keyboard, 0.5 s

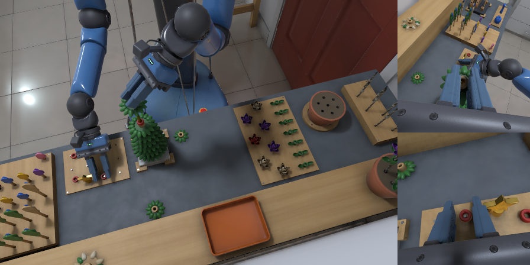R -317 855 270, 21 60 -77, -97 0 -26, 28. L -170 565 362, -67 60 -44, -55 0 84, 16. Base. Camera 883, -2 90 44, 100 2 0

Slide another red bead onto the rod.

R> f3 x28 L> f57 x16
